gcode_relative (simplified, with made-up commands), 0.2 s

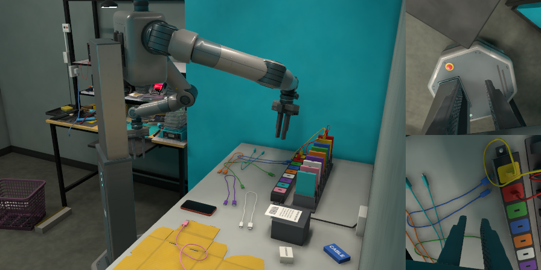R 650 -234 967, -14 -4 -99, 25 -97 1, 25. L 85 328 736, -4 -23 -97, 99 -16 0, 40. Base. Camera -393 -1644 1605, 38 86 -35, 91 -41 0

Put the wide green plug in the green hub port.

T1 G91 G1 X-26.4 Y1.4 Z-12.0 A-2.3 B6.9 C12.5 S24.7
